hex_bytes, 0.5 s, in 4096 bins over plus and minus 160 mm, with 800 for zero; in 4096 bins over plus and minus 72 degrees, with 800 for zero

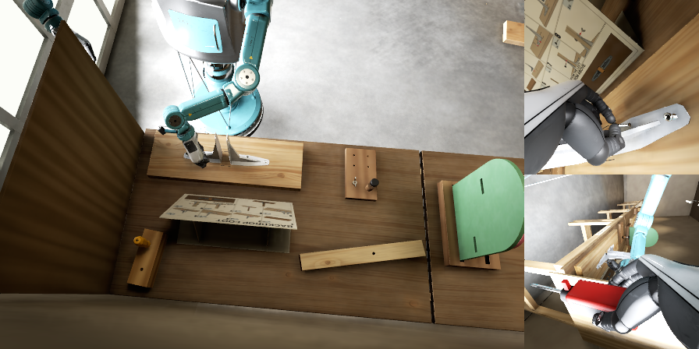R -635 1032 771, -4 72 -69, 100 -1 -8, 36, tips 16 19 125, 22 69 125, 4 71 125. L -210 1227 505, 33 93 19, -31 -9 95, 0, tips 18 -36 107, 19 -55 108, 7 -45 66. Base. Camera 1294, 1 94 33, 100 -1 0

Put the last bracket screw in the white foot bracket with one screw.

800800800800800800C828008008008008008008008008008167F2842800800800FFA800800800800800800800800800800800800
